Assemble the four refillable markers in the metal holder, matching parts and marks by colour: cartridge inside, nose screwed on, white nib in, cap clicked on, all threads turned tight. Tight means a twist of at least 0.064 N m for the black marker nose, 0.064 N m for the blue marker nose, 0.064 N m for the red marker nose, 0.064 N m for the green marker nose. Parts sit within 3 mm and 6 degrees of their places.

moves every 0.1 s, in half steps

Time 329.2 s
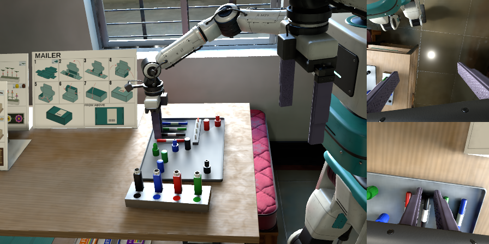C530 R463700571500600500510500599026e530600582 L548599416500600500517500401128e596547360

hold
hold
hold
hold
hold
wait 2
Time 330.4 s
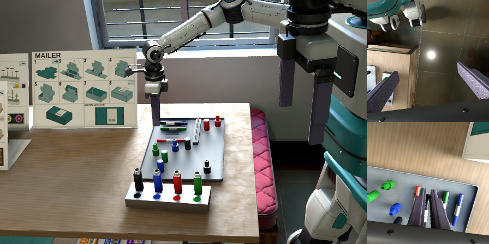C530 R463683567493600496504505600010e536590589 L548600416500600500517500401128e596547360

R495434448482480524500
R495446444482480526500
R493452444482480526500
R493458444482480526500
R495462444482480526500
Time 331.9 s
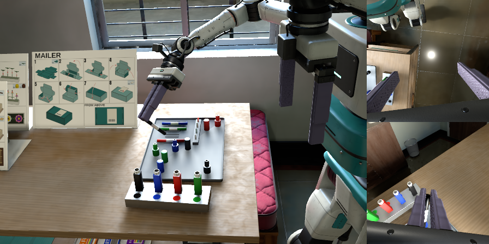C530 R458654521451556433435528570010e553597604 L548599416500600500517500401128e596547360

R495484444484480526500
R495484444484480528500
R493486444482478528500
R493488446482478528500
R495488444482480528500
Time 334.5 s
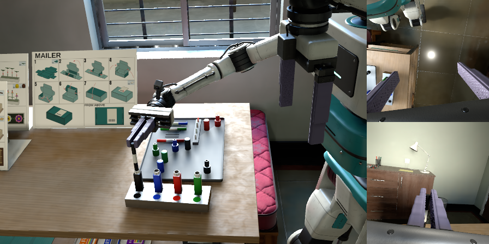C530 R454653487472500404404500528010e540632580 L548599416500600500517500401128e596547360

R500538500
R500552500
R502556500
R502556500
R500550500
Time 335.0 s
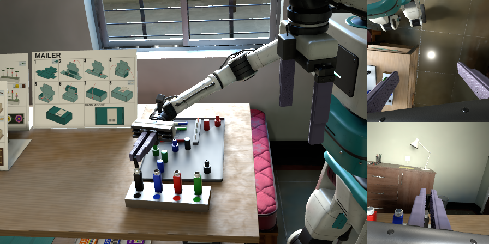C530 R455666487472500404404500528010e540638574 L548599416500600500517500401128e596547360

R500538500502500500500
R500524500
R500512500
hold
hold
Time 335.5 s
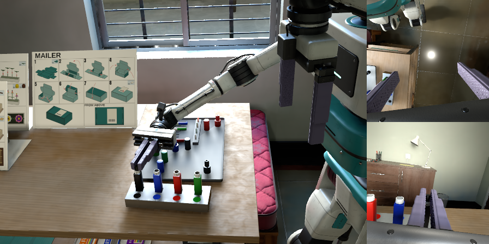C530 R455672487472500404404500528010e540641570 L548599416500600500517500401128e596547360

hold
R500500500500500500514
hold
hold
hold
R500490510502502496500
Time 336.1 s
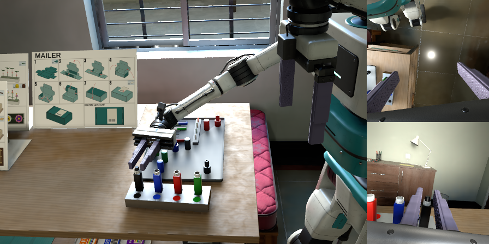C530 R455672487472500404404500528024e540641570 L548599416500600500517500401128e596547360

R502476528506508490500
R503474548512514482500
R507484560516518476500
R509492566516520474500
R507498568516520474500
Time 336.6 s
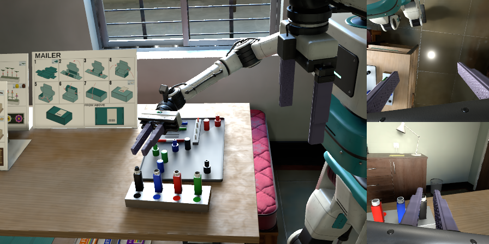C530 R456667500460517410410512542024e547630589 L548599416500600500517500401128e596547360

R507500566516518474503e523432554
R507502566516518474500e515428544
R507504568518518474500e515434536
R507506568518518474500e516434530
R507506566518520474503e514438524
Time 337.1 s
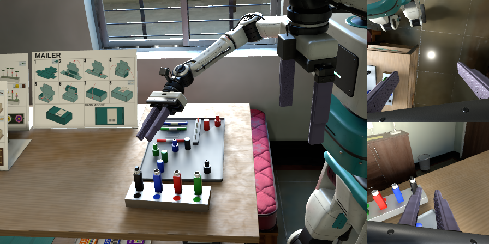C530 R458668519452542423424524560027e553611601 L548599416500600500517500401128e596547360

R507504566518520474500
R507506566516518472500
R507508568516520472500
R507510568518520472500
R507510566518520474500
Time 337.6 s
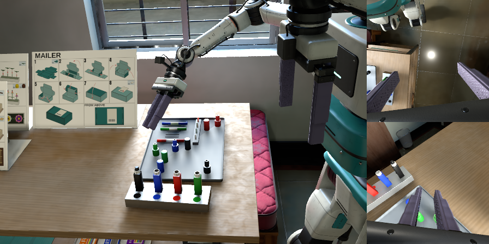C530 R460670537453566441444529577027e556599605 L548599416500600500517500401128e596547360

R507512568518520474500
R507512568518520472500
R505512568518522472500
R505514566516520474500
R507516566516520474500
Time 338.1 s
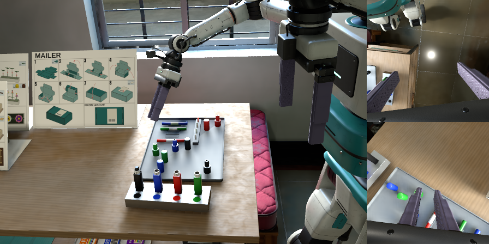C530 R461673556462585462467526591027e555595605 L548599416500600500517500401128e596547360

R507516566518520474500
R507516566518520474500e472484482
R507520566518520472500
R507522566518520474500
R507528566518520474500
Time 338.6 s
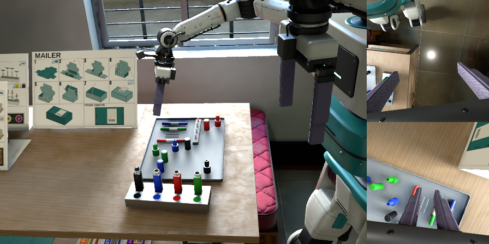C530 R463678575480597483491515598027e548592600 L548599416500600500517500401128e596547360

R507532566518518474500
R507538564518518476500
R505544552516516480500
R503546536510512486500
R502536520506506492500
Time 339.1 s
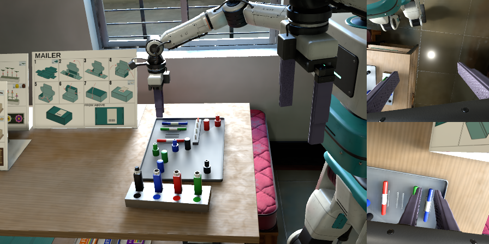C530 R465689590499600499508502600027e537597590 L548599416500600500517500401128e596547360

R502516508
R500502502
hold
hold
R500516500
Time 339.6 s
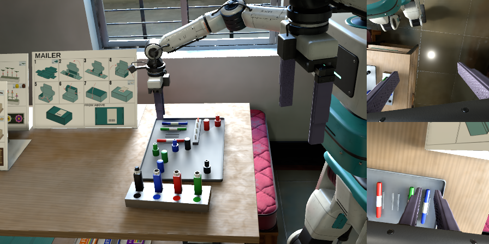C530 R465691591500600500509500600027e536598589 L548599416500600500517500401128e596547360

R500530502500502500500
R500534500
R500530500
R500522500
R500516500
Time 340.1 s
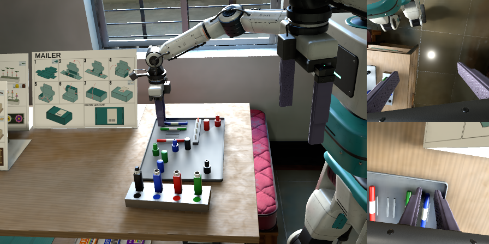C530 R465699591500600500510500600027e534602587 L548599416500600500517500401128e596547360

hold
hold
R500500500500500500473
hold
hold
hold
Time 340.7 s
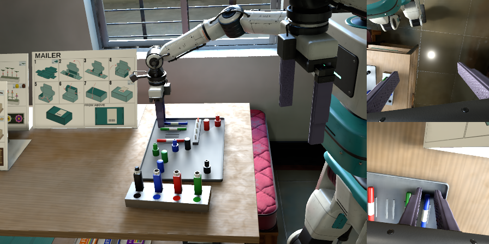C530 R465700591500600500510500600021e534603587 L548599416500600500517500401128e596547360

hold
hold
hold
hold
R500466498
R500434492498498502500
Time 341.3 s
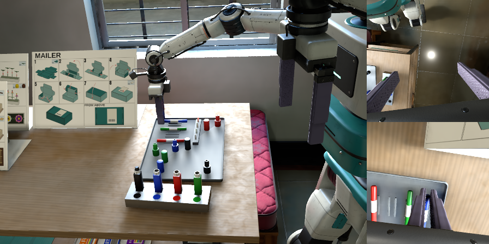C530 R465695590499600500509500600010e535601588 L548599416500600500517500401128e596547360

R500416476494492510500
R503414456490486516500
R503422442484484522500e553460547
R501434432482482524500e551476541
R503444428482480524500
